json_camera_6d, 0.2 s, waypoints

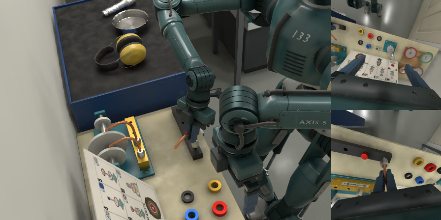R 80 82 1173, -8 80 60, 71 47 -53, 7. L 137 144 764, 10 69 71, 33 65 -68, 110. Base. Camera 997, -10 -69 -71
{"right": {"position": [0.080, 0.082, 1.173], "rotation": [0.705, -0.380, 0.599, 0.706, 0.465, -0.535], "gripper": 0.007}, "left": {"position": [0.137, 0.144, 0.764], "rotation": [0.940, -0.300, 0.164, 0.328, 0.655, -0.681], "gripper": 0.110}, "base": [0.000, 0.000, 0.000]}

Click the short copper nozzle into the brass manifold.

{"right": {"position": [0.044, 0.029, 1.146], "rotation": [0.760, -0.340, 0.554, 0.644, 0.510, -0.570], "gripper": 0.000}, "left": {"position": [0.137, 0.144, 0.764], "rotation": [0.940, -0.300, 0.164, 0.328, 0.655, -0.681], "gripper": 0.110}, "base": [0.000, 0.000, 0.000]}
